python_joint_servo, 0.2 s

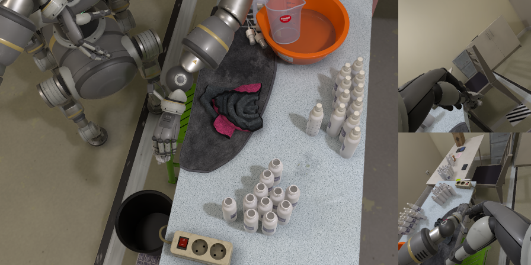R joints 153 26 -50 135 -92 104 -12, 544 33 347, 17 82 -55, 76 -46 -46, 81, tips 13 -10 103, 18 89 104, 3 90 105, -11 90 102, -24 88 86. L joints -37 133 70 119 24 -26 71, 737 23 55, 28 -32 -91, -64 64 -42, 0, tips 11 -41 104, 20 -41 105, 1 -42 106, -11 -38 102, -23 -40 92. Torso joints 35. Camera 1288 -39 1234, -42 14 -90, 48 87 -9
right.servo_j([2.677, 0.450, -0.868, 2.351, -1.599, 1.817, -0.202])
right.gripper.move(0.081)
right.move_thumb(0.013, -0.010, 0.103)
right.move_index(0.018, 0.089, 0.104)
right.move_middle(0.003, 0.090, 0.105)
right.move_ring(-0.011, 0.090, 0.102)
right.move_little(-0.024, 0.088, 0.086)
left.servo_j([-0.654, 2.318, 1.221, 2.070, 0.427, -0.454, 1.234])
left.gripper.move(0.000)
left.move_thumb(0.011, -0.041, 0.104)
left.move_index(0.020, -0.041, 0.105)
left.move_middle(0.001, -0.042, 0.106)
left.move_ring(-0.011, -0.038, 0.102)
left.move_little(-0.023, -0.040, 0.092)
torso.move(0.035)

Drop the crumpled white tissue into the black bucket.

left.servo_j([-0.773, 2.402, 1.271, 2.048, 0.300, -0.434, 1.249])
left.move_thumb(0.015, -0.062, 0.094)
left.move_index(0.016, -0.027, 0.098)
left.move_middle(0.004, -0.033, 0.102)
left.move_ring(-0.011, -0.039, 0.102)
